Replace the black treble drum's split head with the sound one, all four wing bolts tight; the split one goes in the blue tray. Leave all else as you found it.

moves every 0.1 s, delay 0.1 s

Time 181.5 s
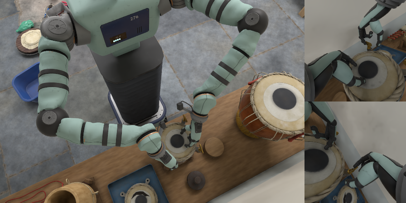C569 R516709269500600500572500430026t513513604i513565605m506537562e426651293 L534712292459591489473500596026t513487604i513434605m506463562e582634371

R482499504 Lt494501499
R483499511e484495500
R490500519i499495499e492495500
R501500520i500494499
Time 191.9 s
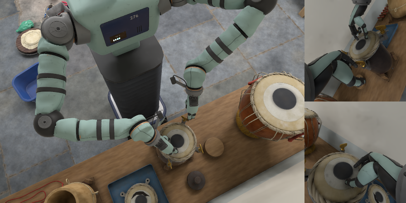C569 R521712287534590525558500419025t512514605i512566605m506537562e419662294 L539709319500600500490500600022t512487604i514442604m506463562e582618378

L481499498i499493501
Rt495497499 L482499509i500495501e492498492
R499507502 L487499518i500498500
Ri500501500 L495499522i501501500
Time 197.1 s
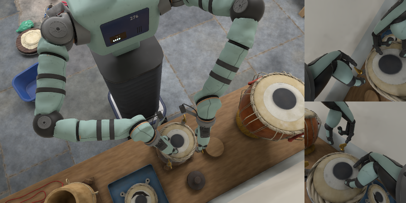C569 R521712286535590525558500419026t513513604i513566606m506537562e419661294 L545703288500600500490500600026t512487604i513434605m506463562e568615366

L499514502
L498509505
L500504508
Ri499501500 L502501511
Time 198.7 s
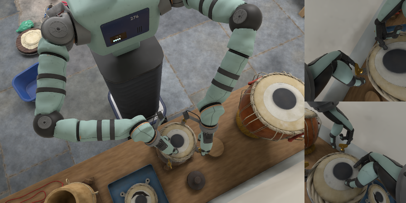C569 R521712286534590525558501419026t512513605i512565605m506537562e419661294 L549709284500600500490500599026t512487604i511435605m506463562e570622363

L491499520
Ri500500501 L500499522i502503500
L510499518i502506500
L518499510i501508500
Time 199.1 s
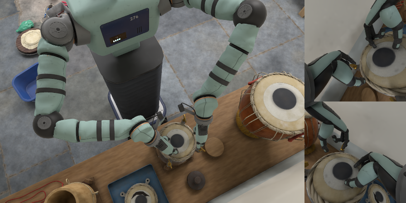C569 R521712286534590526558501419026t513513605i513566605m506537562e419661294 L546709292500600500490500600029t512487604i513427605m506463562e573621366

L520500499i500508500
Rt493498499 L518500488i499506500
L509500481e488501488
L500500478e484503484
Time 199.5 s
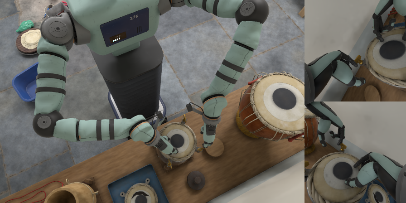C569 R521712287535590525558500419026t513514605i512567605m506537562e419661294 L553709291500600500490500600023t512487604i514440605m506463562e575621369

Ri500499500 L491500482i499495500e485503486
L483500489i499493500
Ri500499500 L480499499i499493500
Ri501499500 L482499510i500495500
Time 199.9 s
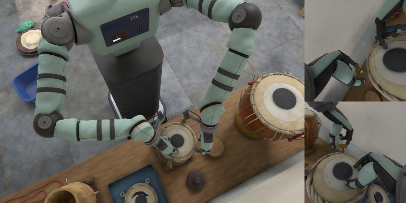C569 R521712286535590525558500419027t512512604i512565605m506537562e419661294 L549710285500600500490500599025t512487604i512436605m506463562e569622363

L489499519
L498499522
Rt493500500 L509499518i501504501
Ri499500500 L517499512i501506501
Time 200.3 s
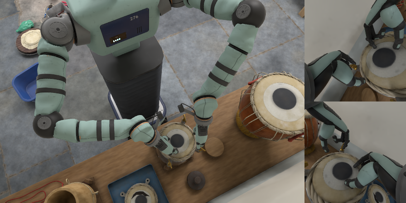C569 R521712286535590525558500419026t513512604i513565605m506537562e419661294 L546709292500600500490500600029t513487604i512428605m506463562e572620366

L519500501i501508500
L519500490i500507500
L511500482
L503500478i498499500e492509489
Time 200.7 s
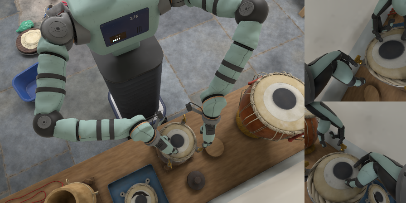C569 R521712287535590525558500419026t513514604i513567605m506537562e419661294 L553709291500600500491500600024t512487604i514439605m506463562e574620368

Ri500498500 L493500481
L484500487i498493500
L480500498i499492500
L481499508i500494500
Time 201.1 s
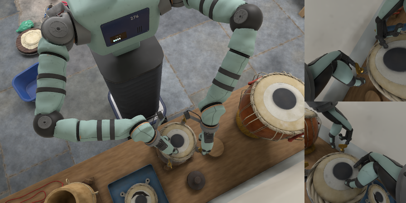C569 R521712286534590525558501419026t512512604i513565605m506537562e419661294 L549710285500600500490500599025t513487604i511437605m506463562e570623364

L487498517i501497500
Rt494500500 L496499522i502501500
L507500519i502504500
Rt494500500 L516500513i501507500
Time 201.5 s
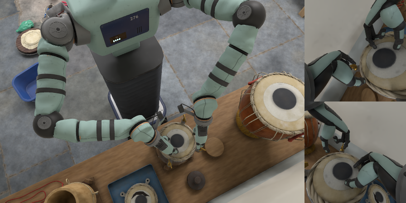C569 R521712286535590525558501419026t513513604i513565605m506537562e419661294 L545710292500600500490500600029t512487604i512428605m506463562e572621366

L519500503i500508500
L519499492i500507500
L513499483i499504500e490499491
L504500478
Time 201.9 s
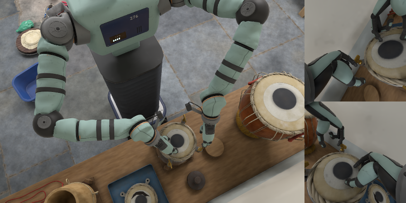C569 R521712287534590525558501419025t513514605i513566605m506537562e419661294 L552710291500600500490500600024t512487604i514438605m506463562e576622369

L494500479i498496500
L486500485i498493501
L481500496i499492501
Ri500500501 L480499507i500494500
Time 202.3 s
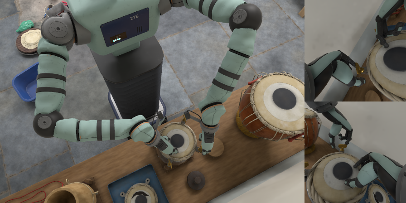C569 R521712286534590525558501419025t513513605i513564605m506537562e419661294 L549710285500600500490500599025t513487604i511437605m506463562e570622363

Ri500501501 L486498516i501497500
Rt495500499 L495498521i502500500
Ri500502500 L506499518i502503500
Ri499502500 L514500512i501506500
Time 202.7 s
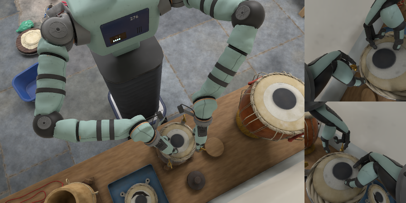C569 R521712286535590525558500419025t513513604i513564606m506537562e419661294 L545710291500600500490500600029t512487604i512428605m506463562e571621365

L511500505i500507500
R500505501 L505499499i499508499
R500498500 L500498497i499508499
R500489500i499502500 L497495498i499508499e492493496
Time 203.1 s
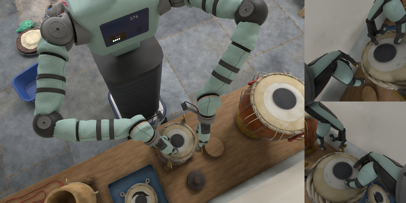C569 R521712287535590525558500419025t513513604i513565606m506537562e418661294 L548710293500600500491500600028t512487604i514431605m506463562e574621368

R500481501t497499500i500501499 L497486500i499505500e493488499
R499479503t502500501i500500499 L498480502
R499486503t504500501 L498485502i499499500
R499495502i500499500 L499495502i499497500
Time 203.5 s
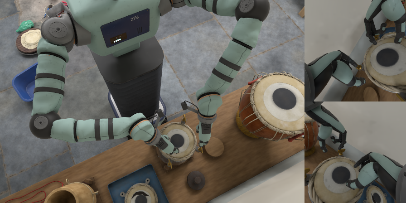C569 R521705286534591525558500419027t509512604i512566605m506537562e418657294 L547704292500600500490500600024t512487604i513438605m506463562e572616368

Li500496500
hold
Rt501500500
hold
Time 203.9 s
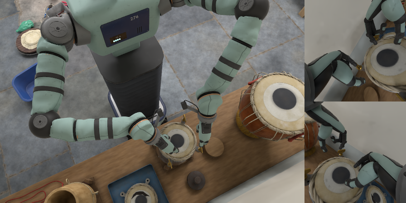C569 R521705286534591525558500419026t512513605i512565605m506537562e418656294 L547704292500600500490500600026t512487604i513435605m506463562e572615368

L499498502
L498498503
hold
L500499501
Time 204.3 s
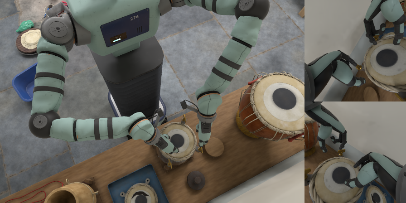C569 R521705286534591525558500419026t513513605i512565605m506537562e418656294 L547704292500600500490500600026t512487604i513434605m506463562e572615369

hold
hold
R496498504497495501500t500506500i500495501 L500499500500495500500t500494500i500505500
R492497508494488503500t500511500i500489501 L501498497500489501500t500489500i500511500
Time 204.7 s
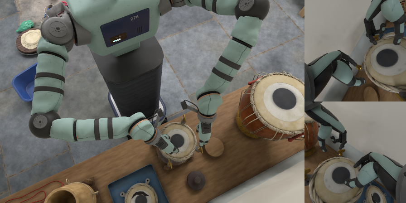C569 R521705286534591525558500419026t513513605i512565605m506537562e418656294 L547704292500600500490500600026t512487604i513434605m506463562e572615369

R487497512490480507500t500512500i500488500 L501498494500482501500t500497500i500503500
R482496515487474509500t500507500i500493500 L502499492500474501500t501493499i501506499m500500498
R479497519485469510500t500504500i501495500 L503499489500469502500t500497500i500503500m499500500e476500482
R479497520485468510500t500500499i501497499 L503499488499468502500m500500501
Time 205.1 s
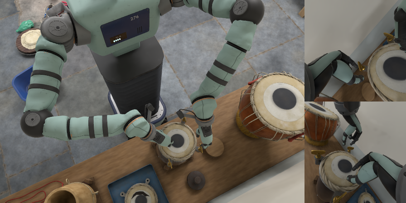C569 R514705292517597516583495444009t513524605i513554606m506537562e414652293 L548704289497600500458499591013t513479604i513443605m506463561e568616365

R480498518487473509500t500506498i501492498m500500499 L503500489499472501500t500500501i500500501
R482500516490479508500t500502500i500499500m499500500 L503501491500478500500t500496499i500503499m500501500
R488501512494487505500 L503502494500486500500t500499500i500501500m499500500
R493502508497494502500m500500501 L502502497500493500500t500497499i500503499
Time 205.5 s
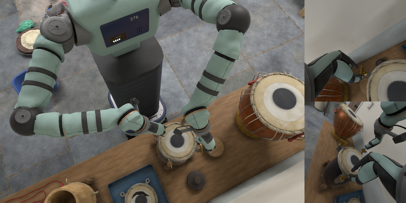C569 R505705298501600501598499479003t513527604i513549605m505537562e411646293 L549705283496600498427498568009t513476604i513445605m505464562e558617358

Lt500494499i500506499m500500498
R499499502i500501500 Lt499500500i500499500m501500500
Lt500497500i500502500m501500500
Lt500503501i500497501m500500501
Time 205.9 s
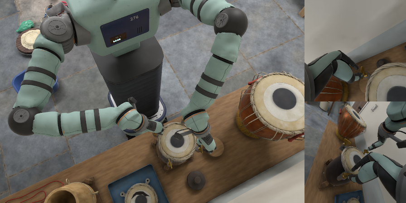C569 R504705299500600500598500482005t513527605i513551606m505537562e409646293 L550706283496600498424498565005t513473604i513447604m505464562e556618356

R500499502 L500499501
R500502502 L500501501499499500500
R500504501500499500500 L500504501t500502500
R500507501500498500500 L500508502500499501500
R500509501 L501509502
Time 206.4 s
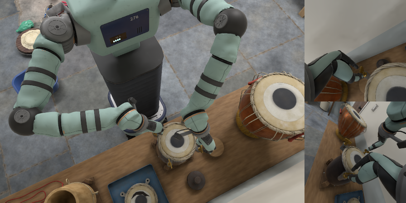C569 R504707299500600500598500482005t513527605i513551606m505537562e409647294 L550707282496600498424498564008t513475605i513446605m505464562e556619356

R500507501500505500500 L501506501500505500500
R500503501500511500500 L500503501500511498500
R500500501499514500500 L500500502500514498500
R500499501499516500500 L499499502500516498500
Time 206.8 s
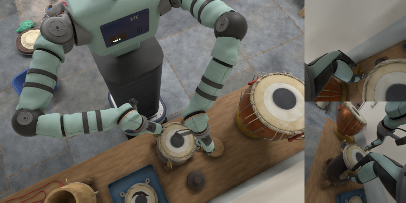C569 R504710299500600500597500475005t513527605i513551606m505537562e410649293 L550710282496600498429498570009t513476604i513446605m505464562e558621356

R500499502500517500500 L499499501500517497500
R500499502500517500500 L500498501501517498500i499500500
R500498501500517500500 L500498501501517499500
R500498501500517500500 L500499501500517499500i500501500e510502506
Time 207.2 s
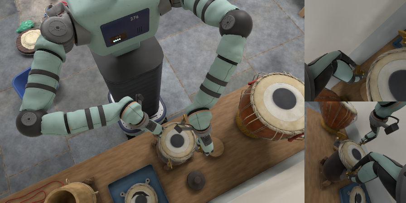C569 R504710299500600500587500452005t513527605i513551606m505537562e412651293 L550710283499600500449500586010t513476605i513445605m505464562e562622358

R500499501500517500500 L499499501499518500500t499499500
R500499501500517500500t501501500 L499498501500518501500
R500499501500517500500i499500500 L500498501500517500500
R499499501499518501500t502502500 L500499501500517500500
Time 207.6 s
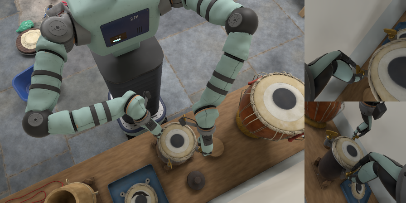C569 R504710299500600500572500430006t511526605i513552606m505537562e417652293 L550710283500600500474500597010t513477605i512445605m505464562e567623361

R499498501499518501500 L499499502500518501500i500502500e506502504
R499499501500517500500t503502499 L499499502500518500500t498499500
R499499501500517500500i500499499 L499499501500517500500
R499498501500517500500t503502499 L499499501500517500500
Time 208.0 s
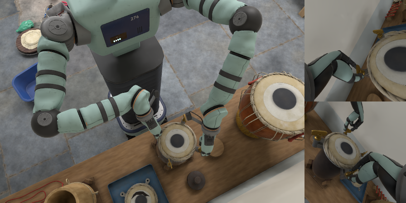C569 R504710299500600500550500414006t511526605i513552606m506537562e423651293 L550710283500600500501500600010t514476605i512445606m505464562e570623363

R499498500500517500500 L499499501499518500500t498498499
R499498500501517499500 L498499502499518500500t497498499
R499498501501517498500t502507498i500494498m500500499 L498499502499518499500i501502499
R498498501502517497500t503515495i502486495m500500497 L498499502499518499500
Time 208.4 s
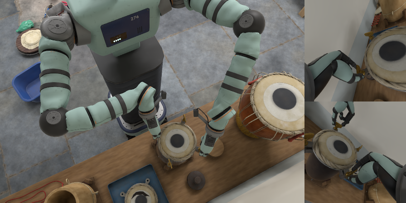C569 R504710299501600501526501404006t511526604i513552605m506537562e430650294 L550710283500600500527500596010t514477605i512445606m505464562e576631366

R498498501502517497500t504524491i504478491 L498499502498518499500
R498498501502516497500t505525490i504477489m500500497 L499498502498517499500t496498499i501503499
R498498501502513498500t506520491i504480490m500500497 L499498502498514499500
R498498502501510499500t507513495i502487494 L498499502498510499500t495498499
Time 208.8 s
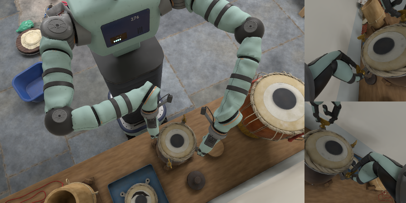C569 R504710299506600503501503400000t507533602i514547604m506537559e434648294 L550710282501600498551502586009t515476604i512444605m505463562e581641369

R498498502t507505499i500494498m500500497 Lt496498499
Rt507500501i500498500 L499498502500502500500t498491498i502511497m500500499
Rm500500498 Lt499483495i503519494m500500497
Ri500499500 Lt500477491i505526490
